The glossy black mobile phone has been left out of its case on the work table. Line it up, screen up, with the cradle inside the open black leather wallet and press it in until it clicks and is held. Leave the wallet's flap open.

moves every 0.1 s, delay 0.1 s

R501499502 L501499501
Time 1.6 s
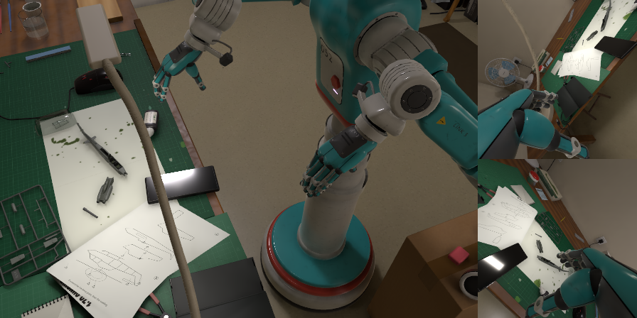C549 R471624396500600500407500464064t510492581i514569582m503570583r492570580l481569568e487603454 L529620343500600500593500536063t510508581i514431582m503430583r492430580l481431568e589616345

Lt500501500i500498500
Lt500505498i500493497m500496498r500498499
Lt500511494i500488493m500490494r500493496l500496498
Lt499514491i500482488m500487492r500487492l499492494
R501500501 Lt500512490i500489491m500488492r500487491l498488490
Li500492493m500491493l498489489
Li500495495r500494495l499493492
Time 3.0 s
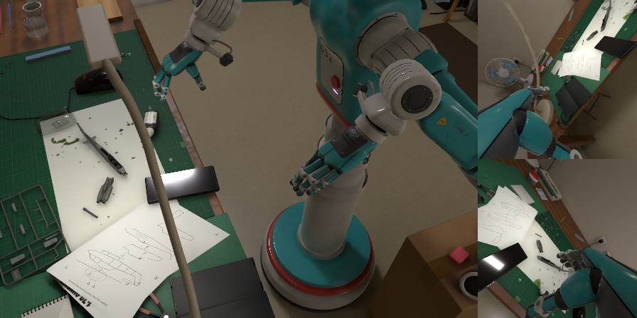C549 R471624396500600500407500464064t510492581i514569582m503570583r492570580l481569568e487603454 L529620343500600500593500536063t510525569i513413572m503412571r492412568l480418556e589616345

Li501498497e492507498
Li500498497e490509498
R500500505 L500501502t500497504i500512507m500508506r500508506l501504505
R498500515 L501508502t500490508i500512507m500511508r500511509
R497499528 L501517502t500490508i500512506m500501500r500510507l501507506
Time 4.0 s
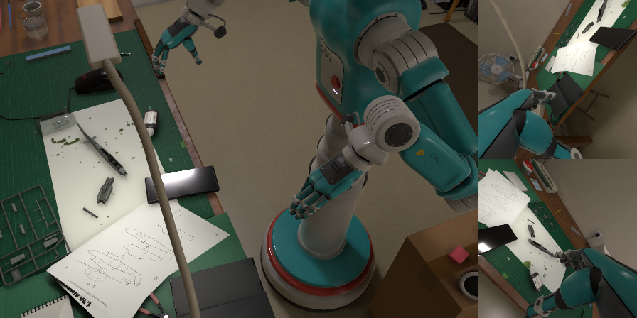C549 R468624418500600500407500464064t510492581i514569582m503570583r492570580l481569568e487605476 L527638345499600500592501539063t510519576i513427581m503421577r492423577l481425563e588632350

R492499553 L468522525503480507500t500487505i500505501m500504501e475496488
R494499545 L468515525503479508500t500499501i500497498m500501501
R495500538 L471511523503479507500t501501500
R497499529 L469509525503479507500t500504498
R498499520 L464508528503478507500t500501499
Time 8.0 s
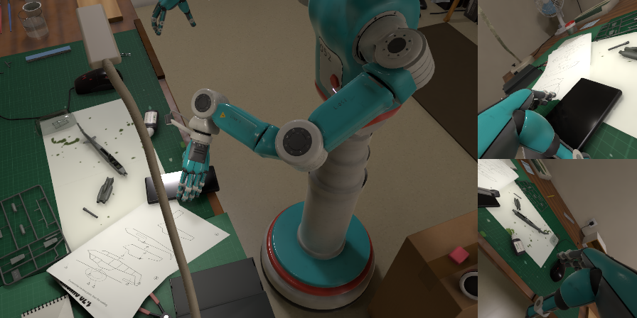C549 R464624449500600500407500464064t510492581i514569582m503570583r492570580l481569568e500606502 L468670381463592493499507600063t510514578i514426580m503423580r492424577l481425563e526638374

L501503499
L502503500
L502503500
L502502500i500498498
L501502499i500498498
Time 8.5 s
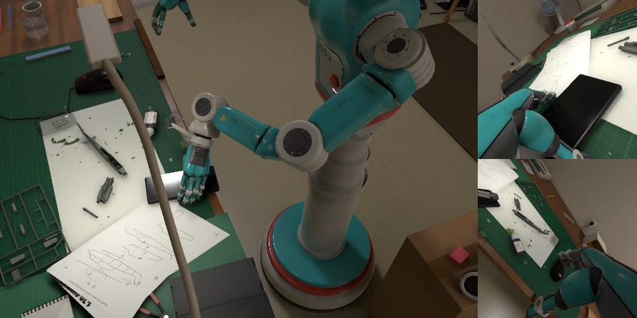C549 R464624449500600500407500464064t510492581i514569582m503570583r492570580l481569568e500606502 L468672381463592493499507600063t510514578i514426580m503423580r492424577l481425563e526638375

L501502499i500498498
L502499500
hold
Lt499500500
hold
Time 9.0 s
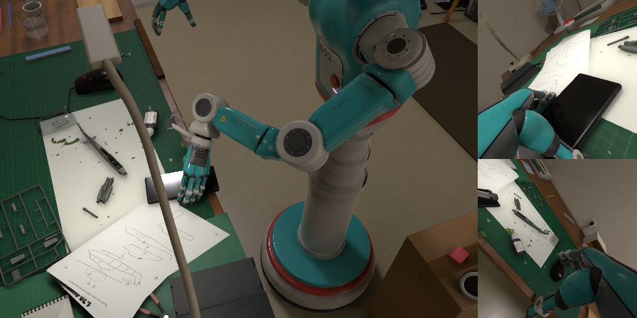C549 R463624449500600500407500464064t510492581i514569582m503570583r492570580l481569568e500606502 L468672381463592493499507600063t510514578i514426580m503423580r492424577l481425563e526639375

hold
Li500498498
Lt499502500i500499499m500508503r500508503
L501499499i500499499m500511502r500511503
Lt499503499i500498498m500511501r499511503
Lt500501500m500498501r500499501
Lt501494503m500503501
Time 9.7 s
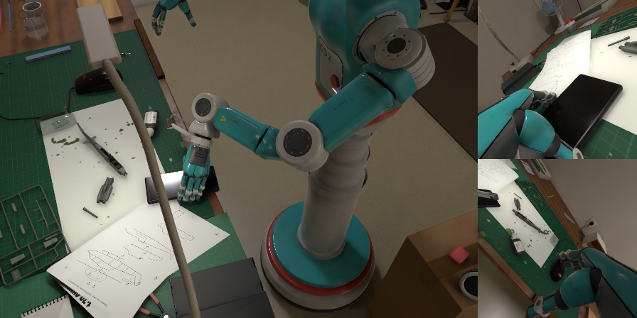C549 R464624449500600500407500464064t510492581i514569582m503570583r492570580l481569568e500606502 L468672381463592493499508600063t509517577i513427581m503433582r492429579l481425563e526638375

Lt502488505m500506501
Lt502483504m500499500
Lt502477504m500505500r500507501
Lt501474503m500511500r499511503
Lt500487501r498512502
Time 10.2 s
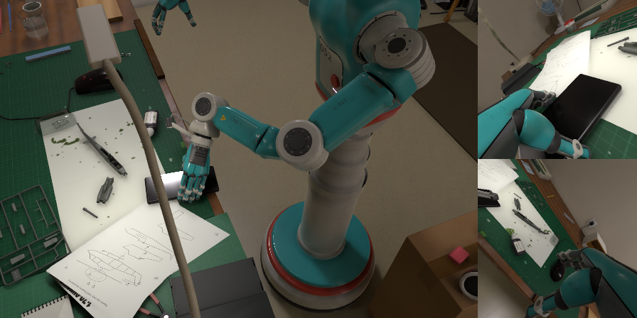C549 R464624449500600500407500464064t510492581i514569582m503570583r492570580l481569568e500606502 L468672381462592493499507600063t512507581i513426580m503432582r492428580l481425563e526638375

Lt499489500r496512502
Lm500513500
Lr496510502
Lm501512501r497507501
L502501500t498490501
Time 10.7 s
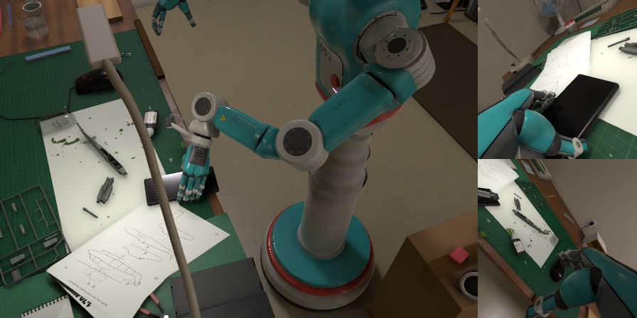C549 R464624449500600500407500464064t510492581i514569582m503570583r492570580l481569568e500606502 L468672381463592492499508600063t513504581i513425580m502432582r491432580l481425563e526638375

L502500500t498490500r497506501
L502499500
L502498500
L502497500
L501495500
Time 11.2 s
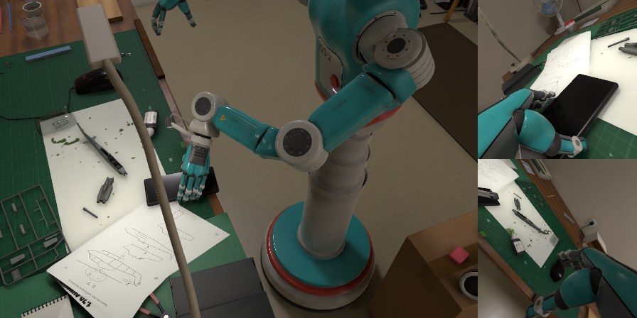C549 R464624449500600500407500464064t510492581i514569582m503570583r492570580l481569568e500606502 L468671381463593492499508600063t513502582i513425580m502431583r490433580l481425563e526638375

L501494500r499505501
L502493500r499506501
L502492499
L501492499t496492499r499506501
L501495500
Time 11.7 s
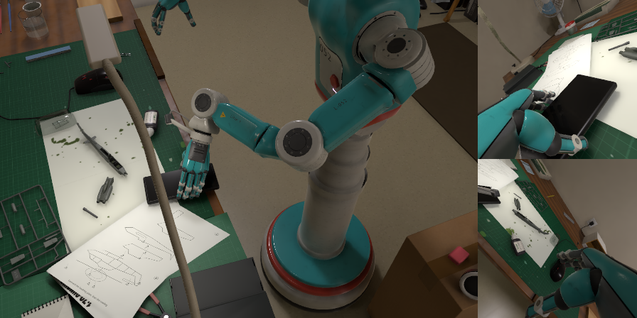C549 R464624449500600500407500464064t510492581i514569582m503570583r492570580l481569568e500606502 L468669381463592493499507600063t514502582i513425580m501431583r488434581l481425563e526637374

hold
hold
hold
hold
L502494499
L503488497
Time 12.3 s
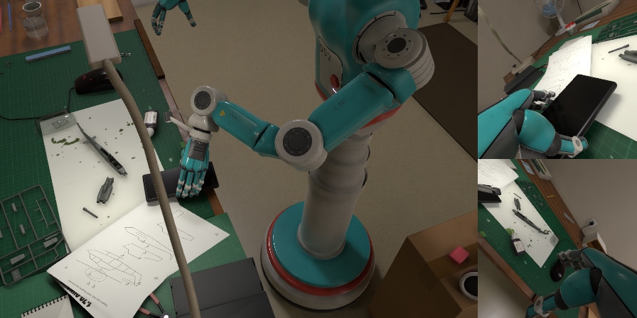C549 R464624449500600500407500464064t510492581i514569582m503570583r492570580l481569568e500606502 L468668381463592493499507600063t514502582i514425580m501431583r488434581l481425563e526637374

L506483489
L509480480500500499500
L513483469499499499500
L517489460499499498500
L519494456499500498500e521493471
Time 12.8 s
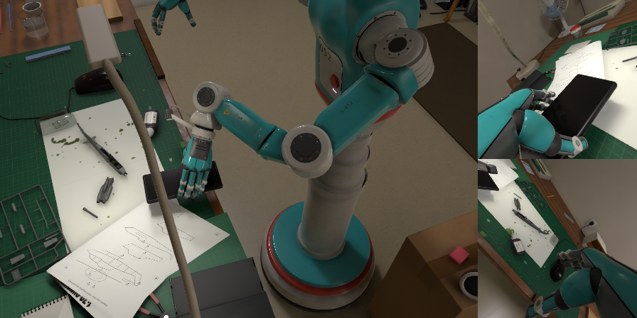C549 R464624449500600500407500464064t510492581i514569582m503570583r492570580l481569568e500606502 L471660373464593492498508600063t513502582i513425580m501431583r488434581l481425563e528635367

L519496456499500498500e522492473
L518497456498500498500e522492476
L518498456498500498500e522492479
L518499456499499498500
L518499457499499498500
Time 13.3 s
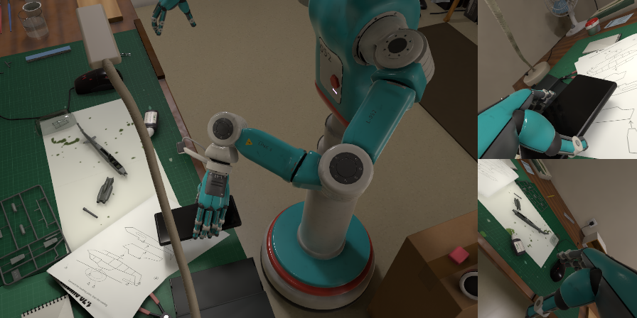C549 R464624449500600500407500464064t510492581i514569582m503570583r492570580l481569568e500607503 L480659350467594490499510599063t513502582i513425580m501431583r488434581l481425563e541631353

L516500461498500498500
L514502467
L511505475
L508506483
L505507491
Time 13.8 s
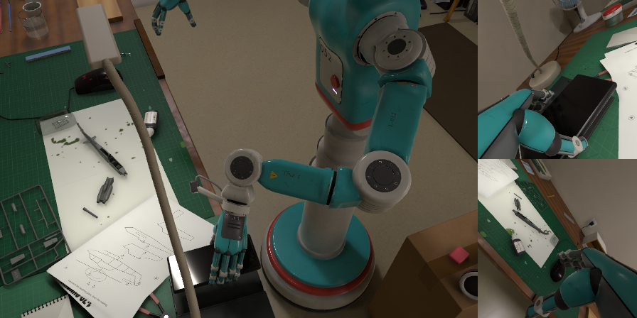C549 R464624449500600500407500464064t510492581i514569582m503570583r492570580l481569568e500606503 L487660331470595488499512599063t513502581i513425580m501431583r488434581l481425563e551628347

L503506497
hold
hold
hold
hold
